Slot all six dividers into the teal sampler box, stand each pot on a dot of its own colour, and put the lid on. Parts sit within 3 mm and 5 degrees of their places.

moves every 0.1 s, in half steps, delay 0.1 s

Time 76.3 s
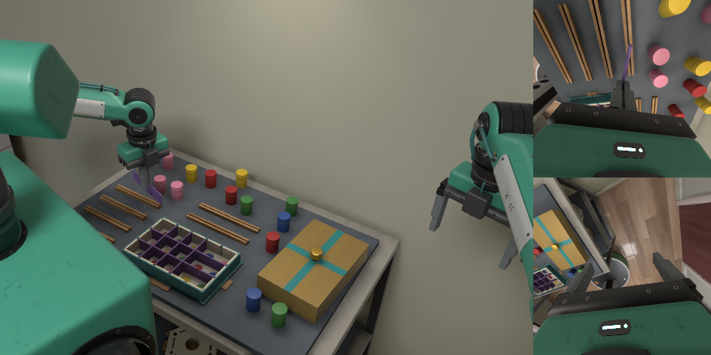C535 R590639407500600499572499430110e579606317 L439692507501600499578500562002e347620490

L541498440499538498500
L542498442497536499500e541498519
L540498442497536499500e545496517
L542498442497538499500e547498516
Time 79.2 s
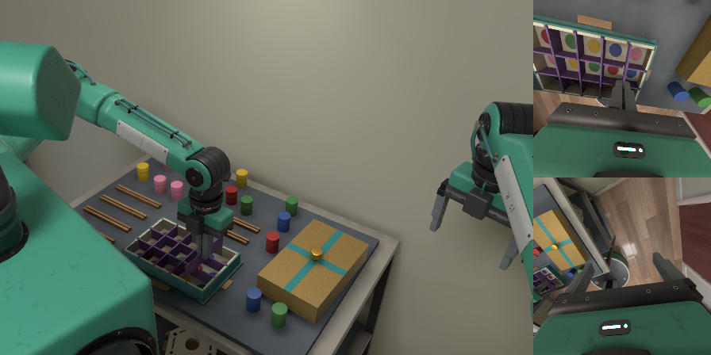C535 R590639407500600500572499430110e579606317 L477696455496600495585500447002e398623500

L498510501
L502506504
L501506502505500496500
L497508499510500493500
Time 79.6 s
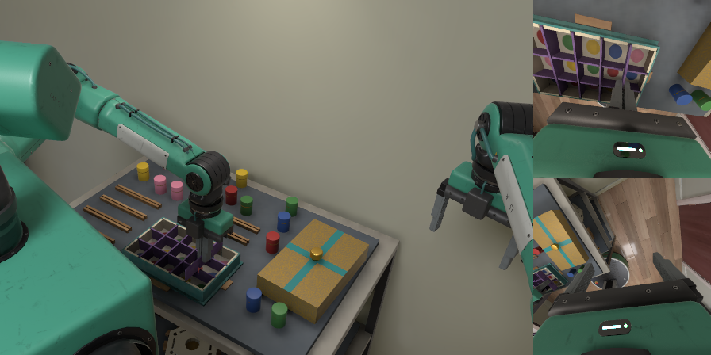C535 R590639407500600500572499430110e579606317 L477699455496600495585500448002e398624500

L497510497510500493500
L497510497
hold
hold
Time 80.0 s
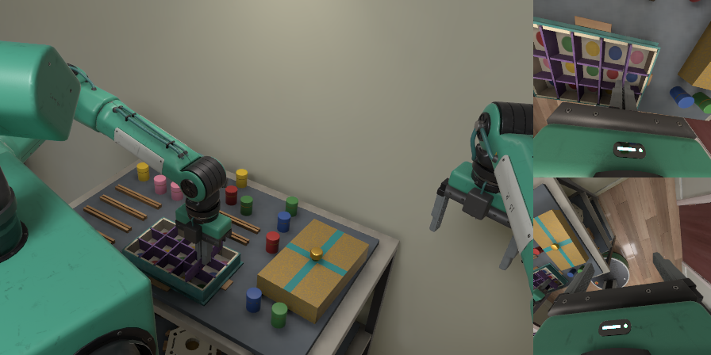C535 R590639407500600500572499430110e579606317 L477700455500600500585500448002e398625500

hold
L497516499
L497530499e510510498
L497530499
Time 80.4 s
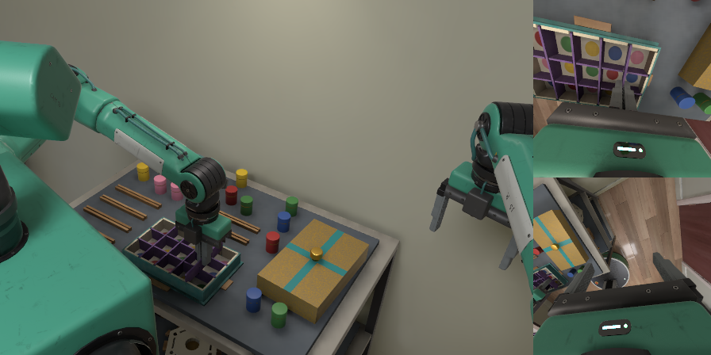C535 R590639407500600500572499430110e579606317 L477701455500600500585500448002e398625500

L497522497
L497516497
L497510499500500500516
L497508499
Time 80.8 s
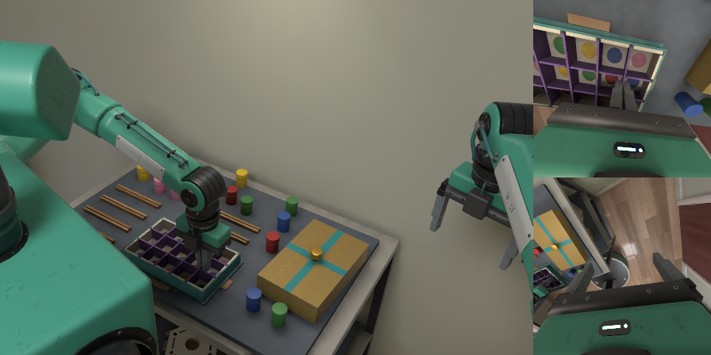C535 R590639407500600500572499430110e579606317 L477706455500600500585500448002e399627500

hold
hold
L499492498
L498468496
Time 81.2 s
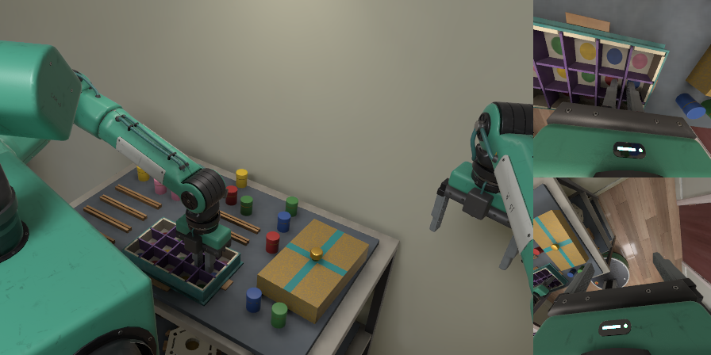C535 R590639407500600500572499430110e579606317 L477707455500600500585500448018e399627500

L502442495500500500528
L520434482
L540442467
L559462451
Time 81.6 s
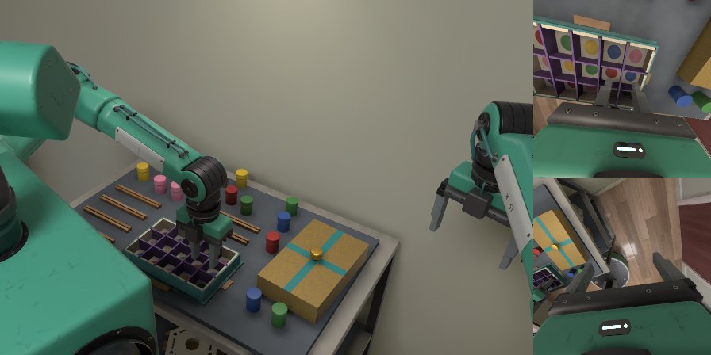C535 R590639407501600500572499430110e579606317 L479698453500600500585500448046e400623500

L570480442e597490481
L576492435
L574498436
L561504446
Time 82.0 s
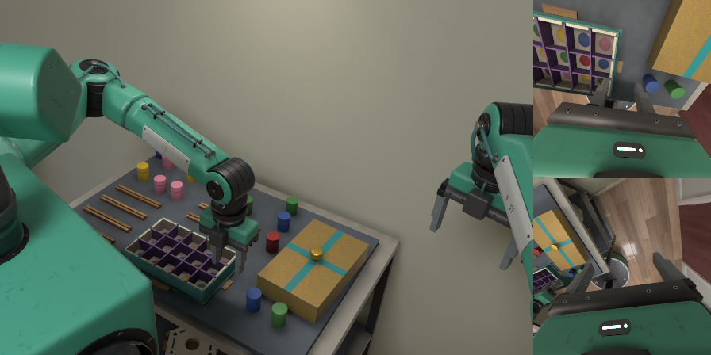C535 R590639407500600500572499430110e579606317 L495693441499600500585501448046e424621494

L545510460
L528512474501500497500
L514512487
hold
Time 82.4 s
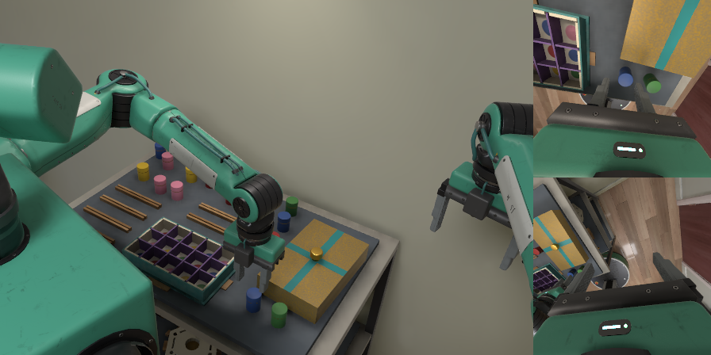C535 R590639407500600500572499430110e579606317 L504695433500600500585501448046e432623491

L499502498
hold
hold
hold
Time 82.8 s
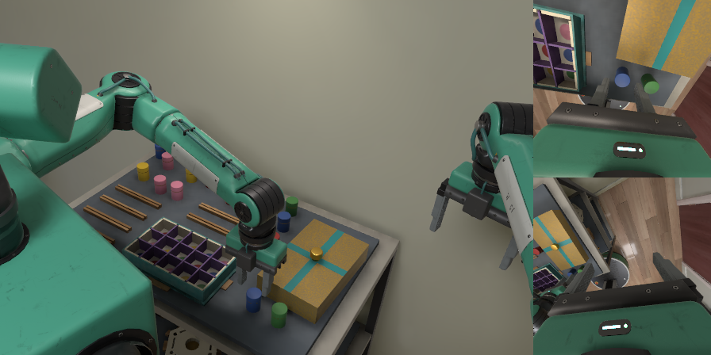C535 R590639407500600500572499430110e579606317 L505696433500600501585500448046e433624490

hold
L495498502
L495500502
hold
hold
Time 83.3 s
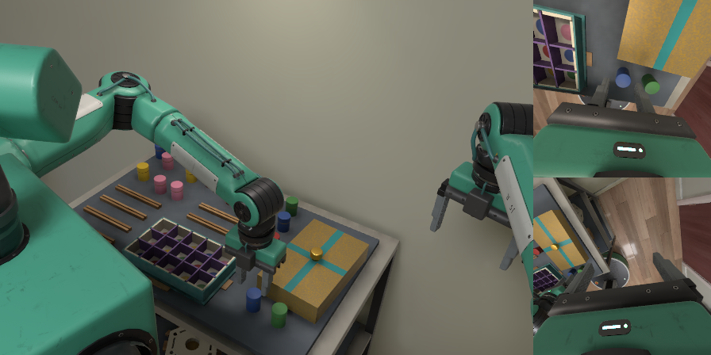C535 R590639407500600500572499430110e579606317 L504696433500600501585500448046e433624491

L498498501
hold
L497508499
L499528498
L499536498
L500528500
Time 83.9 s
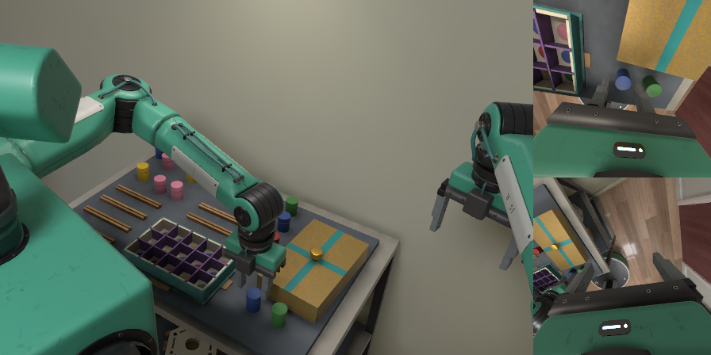C535 R590639407500600500572499430110e579606317 L504701433500600501585500448046e433627490

L497514499
hold
hold
L498498501500500500478
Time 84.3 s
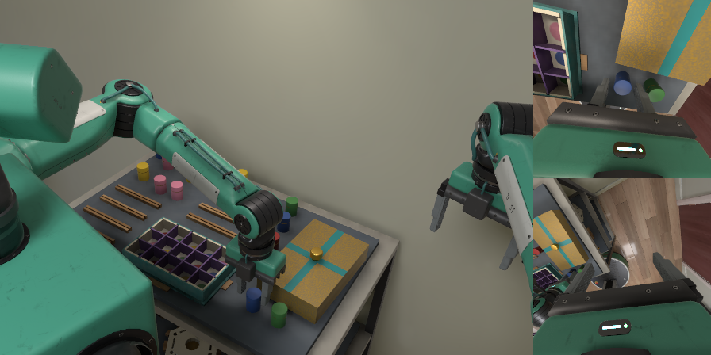C535 R590639407500600500572499430110e579606317 L504703433500600500585500448046e433628490

L498498501
hold
hold
L497494499
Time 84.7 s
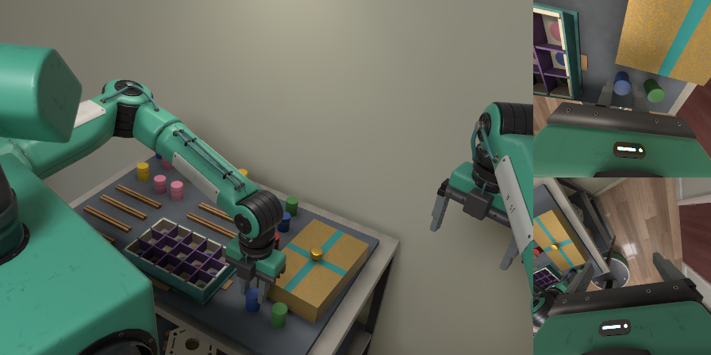C535 R590639407500600500572499430110e579606317 L505703433500600500585500448031e433628490

L497476499e502484499
L496456502500498500490e495472504
L492440506500488500500e490468507
L483436510500478500500e479470512
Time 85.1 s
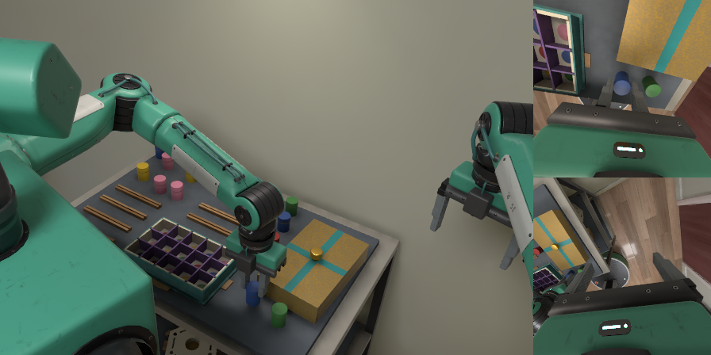C535 R590639407500600500572499430110e579605317 L504697433500600501586500449030e433625490

L474442520500468500500e468472517
L465458529500462500500e456480520
Re499496503 L458474534500460500500e450486520
L456484538500460500500
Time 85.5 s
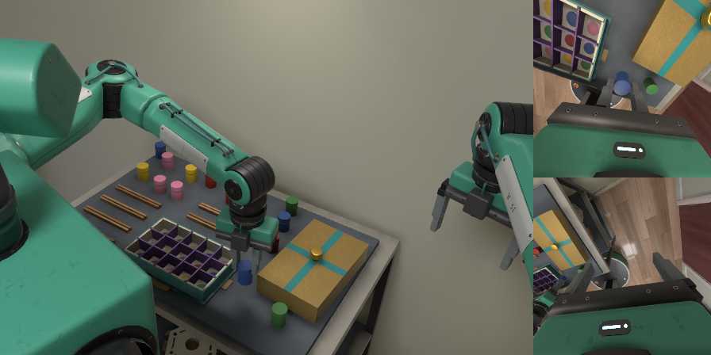C535 R590639407500600500572499430110e579605317 L498686439501600501597500474030e424618494

L454492538500460500500
L454494538500460500500
L452502539500460500500
L454504538500462500500
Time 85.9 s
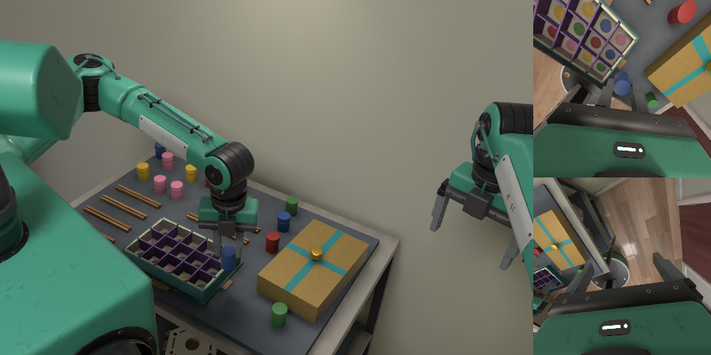C535 R590639407500600500572499430110e579605317 L488685447501600501600499503030e411618498

L461508531500466500500
L471508524501474502500
L482510513501484502500
L490508507
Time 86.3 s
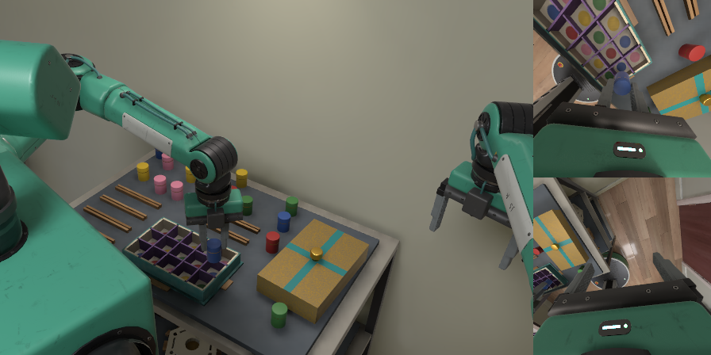C535 R590639407500600500572499430110e579605317 L482687452500600501598500521030e404619499

L496506502500498500500
hold
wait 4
L498498496
hold
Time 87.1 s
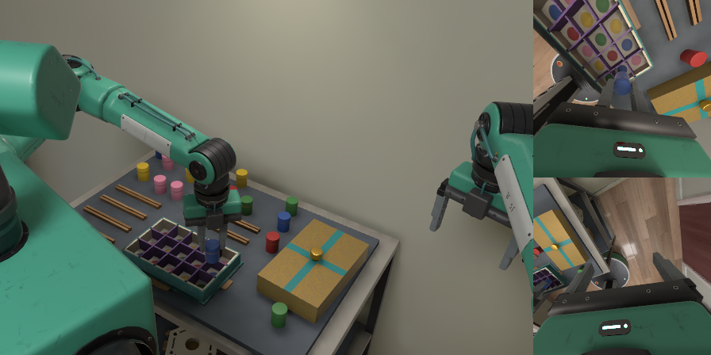C535 R590639407500600500572499430110e579605317 L482688453500600501597500523030e402620500

hold
hold
L497522499e503504501
L498546501
